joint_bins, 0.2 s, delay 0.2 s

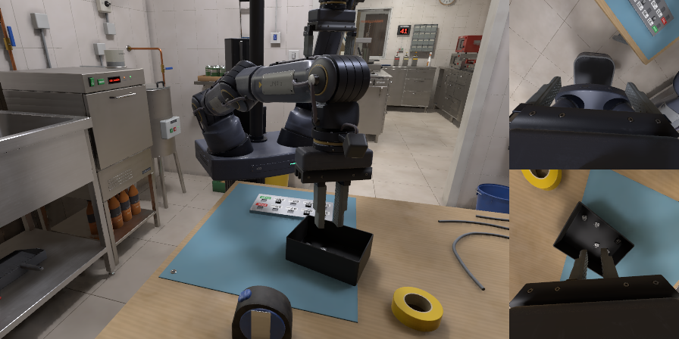R joints -4 74 18 11 -39 93 20, 713 -189 70, 8 -2 -100, -25 -97 0, 22. L joints -49 20 -9 75 -12 97 40, 376 26 303, 0 0 -100, 0 -100 0, 110. Torso joints 470. Camera 1076 -479 334, -86 37 -36, 39 92 0

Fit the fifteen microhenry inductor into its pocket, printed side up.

130 121 125 147 127 113 152 36 128 128 128 128 128 128 128 255 128
